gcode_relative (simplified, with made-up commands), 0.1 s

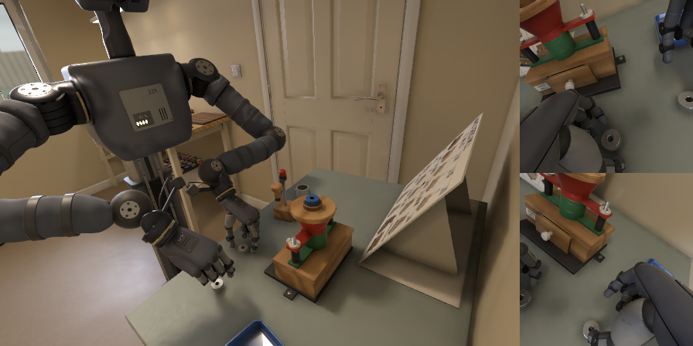R 492 -100 66, -8 25 -97, 95 32 0, 31, tips 15 14 125, 15 79 126, 6 43 74, -10 40 65, -22 39 59. L 437 14 18, 8 -24 -97, -94 -33 0, 32, tips 15 -14 124, 15 -79 125, 6 -44 74, -10 -41 66, -21 -39 60. Camera 884 -278 483, -68 59 -43, 70 70 -13

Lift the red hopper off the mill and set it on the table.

T1 G91 G1 X22.6 Y12.6 Z9.7 A0.1 B-0.1 C-1.8 S30.9
T2 G91 G1 X-0.4 Y-0.2 Z12.2
